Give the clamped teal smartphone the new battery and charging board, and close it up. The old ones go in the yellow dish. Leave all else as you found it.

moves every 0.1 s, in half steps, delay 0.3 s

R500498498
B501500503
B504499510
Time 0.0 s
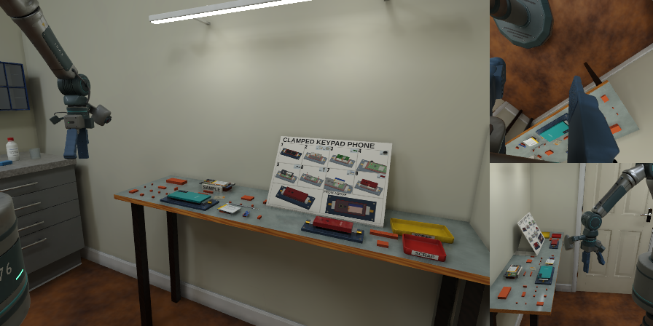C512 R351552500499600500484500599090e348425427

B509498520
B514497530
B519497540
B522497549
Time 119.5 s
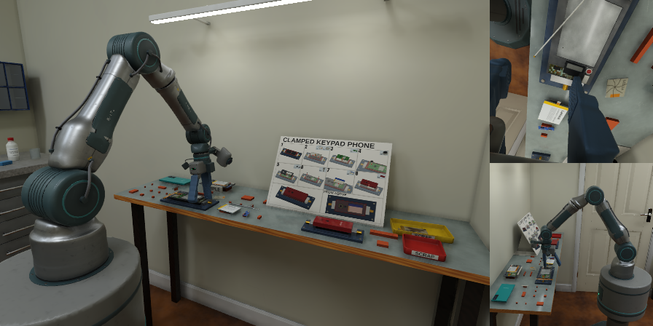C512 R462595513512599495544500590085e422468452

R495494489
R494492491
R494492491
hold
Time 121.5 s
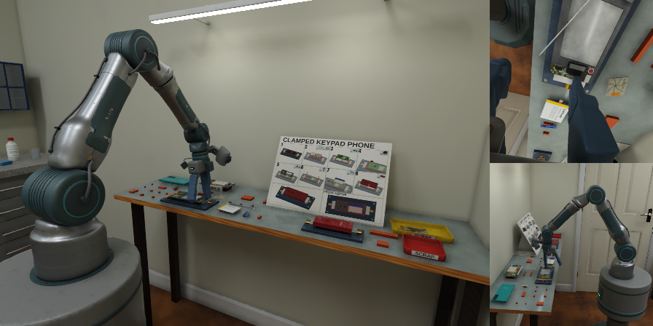C512 R462594513513599495545499590085e420467451

hold
hold
R500494500505502497460
R500492502510504491460
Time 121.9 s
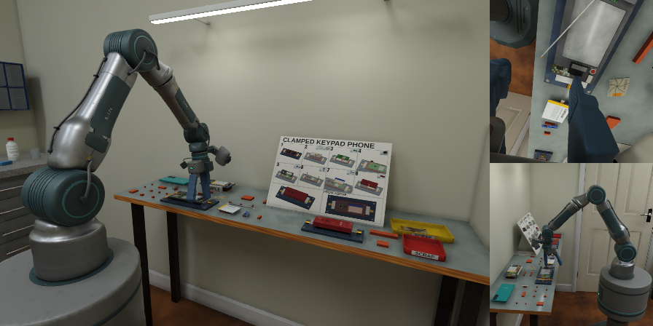C512 R461594512512599494544499590085e420467451

R500490500515504486460
R502492500519506483500
R501494498522506480500
R500494498520506481500
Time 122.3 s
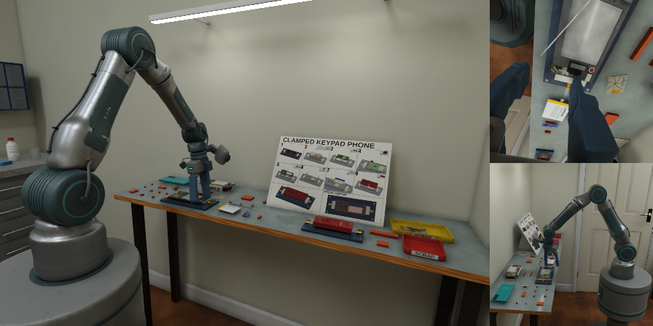C512 R462593512517599499546493589051e419465449

R498494499514504488500
hold
R500498500
hold
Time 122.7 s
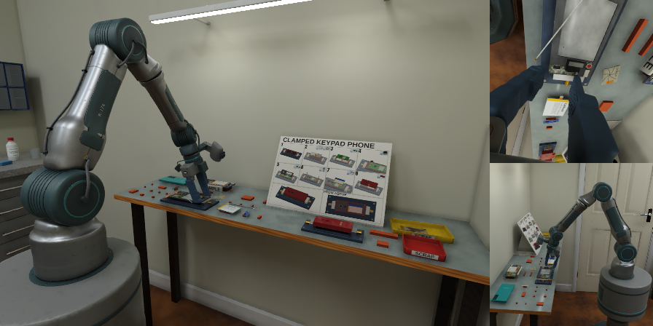C512 R462592512530595511548475584043e415462444

hold
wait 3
R500504500496498501500
R500508502494494501500
R500512502495494503500
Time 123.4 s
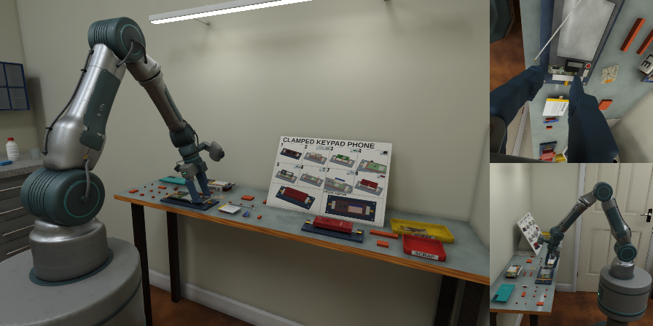C512 R462592512530595512548474584043e415462444

R500510500495494503500
R499504496
R496498493
R496498493
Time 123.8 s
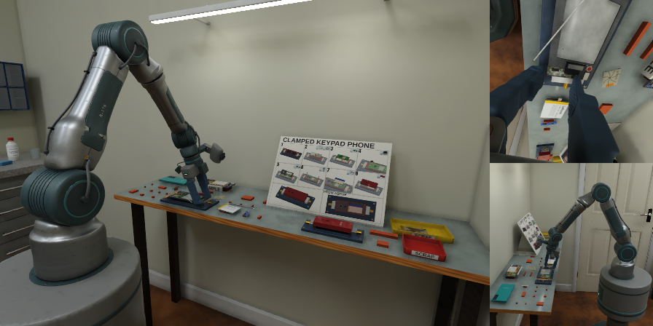C512 R462594513528595510545478586043e416463446

hold
R500498498
hold
hold
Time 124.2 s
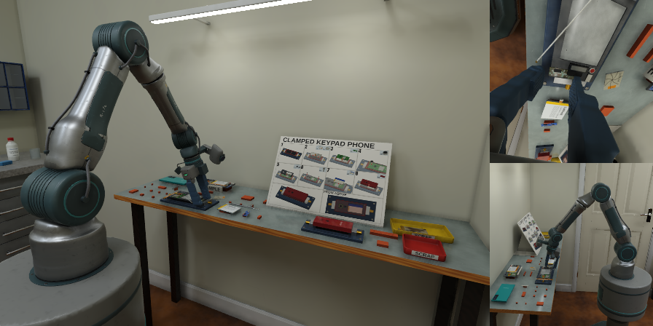C512 R462595512528596509545479587043e416463446

R500498498500500500490
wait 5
R500496500501500496500
R500494500502500489500
R500492498501500487500
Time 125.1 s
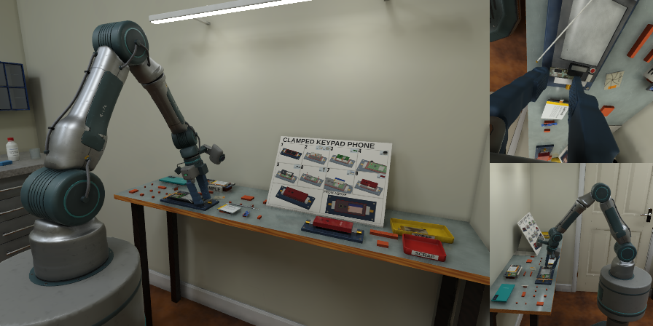C512 R462595512527596509545479587037e416463446

R500492498502500489500
R503496495
R509496494
R513492493
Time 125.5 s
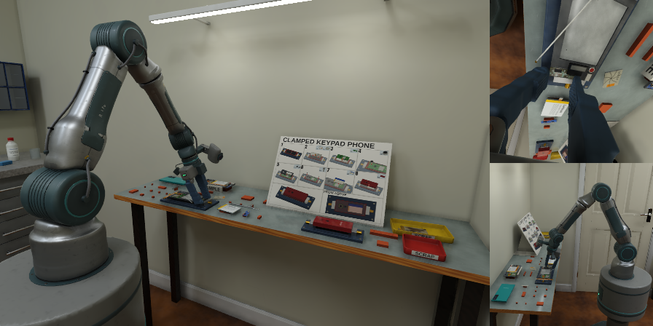C512 R462594512533594510543476587037e415463446

R514486490
R516470490
R516456490
R509464494500500498500
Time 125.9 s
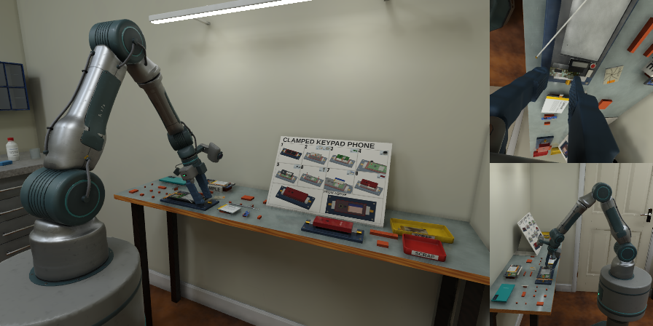C512 R463593511535593510543474587037e415462445

hold
hold
hold
R524488498500484502500
